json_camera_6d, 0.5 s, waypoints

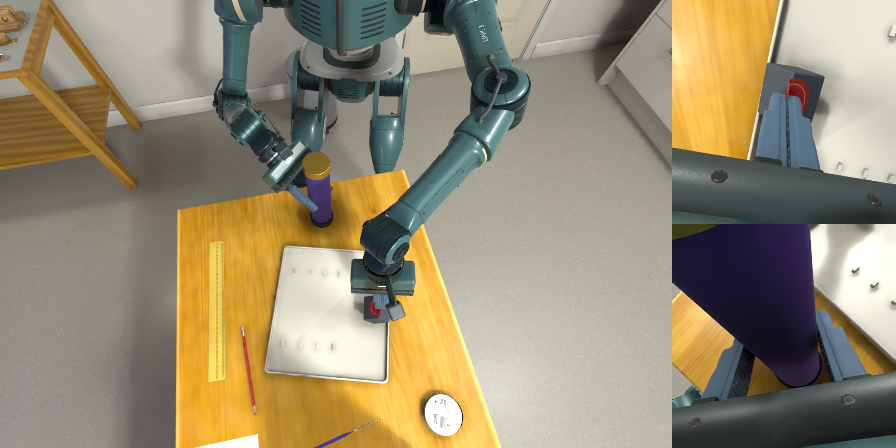R -37 -61 789, 68 66 32, -55 75 -36, 48. L 89 156 707, 6 63 77, -99 -3 11, 0. Base. Camera 778, -2 -45 -89
{"right": {"position": [-0.037, -0.061, 0.789], "rotation": [0.476, -0.070, -0.877, -0.553, 0.751, -0.360], "gripper": 0.048}, "left": {"position": [0.089, 0.156, 0.707], "rotation": [-0.087, 0.773, -0.628, -0.994, -0.027, 0.105], "gripper": 0.000}, "base": [0.000, 0.000, 0.000]}

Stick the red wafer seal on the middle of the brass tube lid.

{"right": {"position": [-0.037, -0.061, 0.790], "rotation": [0.477, -0.070, -0.876, -0.553, 0.751, -0.361], "gripper": 0.039}, "left": {"position": [0.088, 0.155, 0.704], "rotation": [-0.087, 0.772, -0.630, -0.994, -0.026, 0.105], "gripper": 0.000}, "base": [0.000, 0.000, 0.000]}
